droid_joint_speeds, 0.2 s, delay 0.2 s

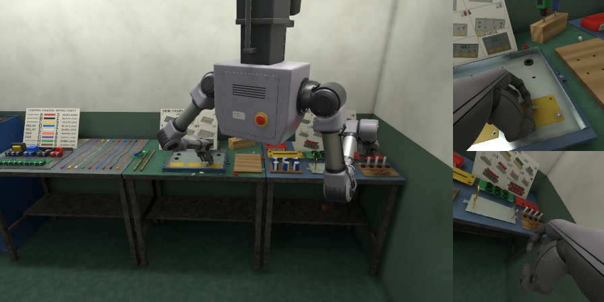R joints 2 12 124 9 -89 7, 461 -311 1007, 0 0 -100, 100 0 0, 11, tips 15 28 108, 22 65 109, 5 43 74, -11 40 66, -27 38 59. L joints -22 41 90 35 -32 50, 372 509 809, 15 -38 -92, -80 -59 12, 0, tips 16 -37 108, 22 -54 109, 5 -44 67, -12 -41 60, -27 -39 55. Torso joints 552. Base. Camera -905 -463 1599, 76 51 -40, 56 -83 -1

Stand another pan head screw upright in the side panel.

[0.00, -0.01, 0.00, -0.01, 0.00, -0.01, 0.89, 0.000, 0.000, 0.000, 0.000, 0.000, 0.000, 0.000, 0.000, 0.000, 0.000, 0.000, 0.000, 0.000, 0.000, 0.000, 0.00, 0.01, 0.00, 0.00, 0.00, 0.00, 1.00, 0.000, 0.000, 0.000, 0.000, 0.000, 0.000, 0.000, 0.000, 0.000, 0.000, 0.000, 0.000, 0.000, 0.000, 0.000, 0.000, 0.000, 0.000, 0.00]
